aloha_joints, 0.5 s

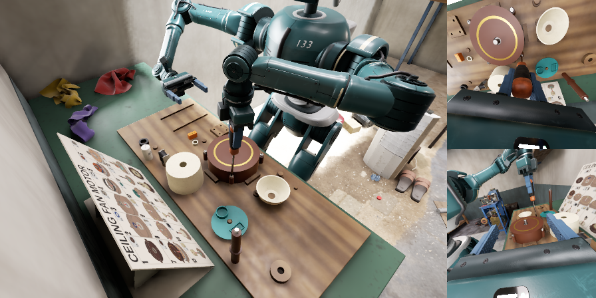R joints 110 72 -139 110 -163 -58 54, 382 -174 1010, 3 100 1, 100 -3 0, 100. L joints 109 34 -94 100 -74 92 -140, 448 113 1039, 3 -3 -100, 44 90 -1, 29. Torso joints 359. Base. Camera 784 460 1485, -46 -54 -71, -75 66 -1
[1.905, 0.591, -1.641, 1.745, -1.291, 1.601, -2.446, 0.26, 1.928, 1.262, -2.427, 1.925, -2.838, -1.007, 0.940, 0.91, 0.359, 0.000, 0.000, 0.000]

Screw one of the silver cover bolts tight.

[1.934, 0.578, -1.659, 1.734, -1.272, 1.610, -2.074, 0.00, 1.929, 1.262, -2.427, 1.924, -2.838, -1.008, 0.940, 0.91, 0.359, 0.000, 0.000, 0.000]
